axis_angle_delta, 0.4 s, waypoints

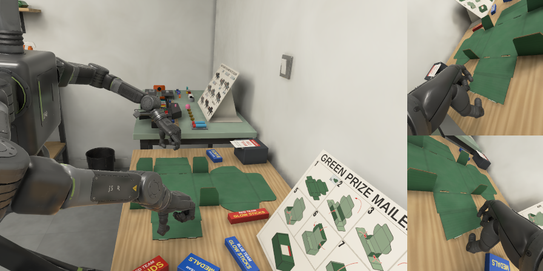R 424 -251 821, 9 8 -99, 75 65 12, 29, tips 16 17 107, 16 78 108, 6 44 75, -10 40 66, -21 39 60. L 462 252 822, 8 -9 -99, -65 75 -12, 29, tips 16 -16 107, 16 -77 107, 6 -44 74, -10 -40 66, -22 -39 60. Base. Camera 342 -895 1325, 21 91 -35, 98 -21 4

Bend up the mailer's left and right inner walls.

right position: 0.0 0.0 -2.0; rotation: -0.84 -0.54 0.09 0.1; gripper: 2.9; thumb: 0.0 0.0 0.0; index: 0.0 0.0 -0.1; middle: 0.0 0.0 0.0; ring: 0.0 0.0 0.0; little: 0.0 0.0 0.0
left position: 0.1 0.0 -2.0; rotation: 0.49 -0.82 0.31 0.1; thumb: -0.1 0.0 0.0; index: 0.0 0.0 0.0; middle: 0.0 0.0 0.1; ring: 0.0 0.1 0.0; little: 0.0 0.0 0.0
base: 0.0 0.0 0.0
